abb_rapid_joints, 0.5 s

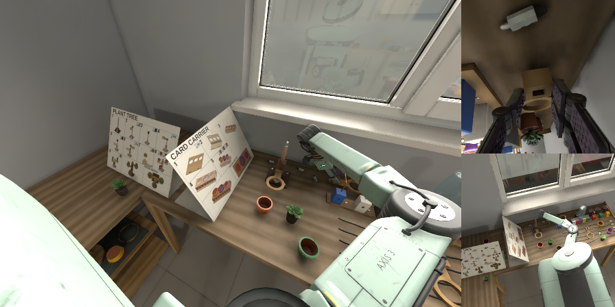R joints 34 96 -99 81 -120 101 -47, 874 -92 58, 23 -62 -75, 97 11 21, 34. Torso joints 594. Base. Camera 228 45 574, 65 41 -64, 53 -85 0
MoveAbsJ [34.0,96.0,-98.7,80.7,-120.0,100.6,-47.4], vmax, fine, tool0;
g_MoveTo 33.7;
Set_torso [594.2];
Set_base [0.0,0.0,0.0];

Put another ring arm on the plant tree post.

MoveAbsJ [39.6,97.4,-90.9,89.4,-113.5,97.8,-50.7], vmax, fine, tool0;
g_MoveTo 24.3;
